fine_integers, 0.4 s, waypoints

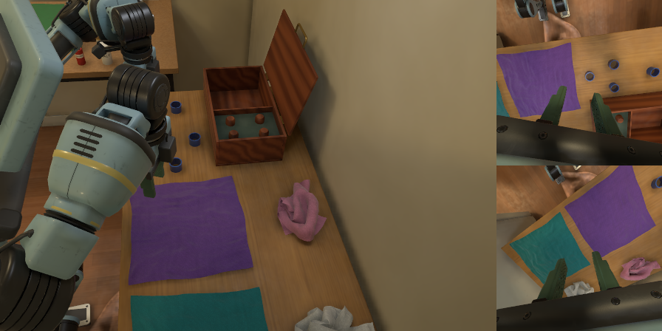R 479 -143 383, -1 0 -100, 36 93 0, 40. L 458 180 325, -3 3 -100, 36 93 1, 40. Base. Camera 522 -625 959, 18 64 -74, 98 -20 7
47921,-14251,38323,-5771,-30829,35,3999,45848,18019,32455,-5719,-30550,-301,3955,0,0,0

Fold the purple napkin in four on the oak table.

54892,-14391,31600,-12353,-28892,69,3999,53839,15360,27498,-12146,-28303,-794,3955,3,10,0
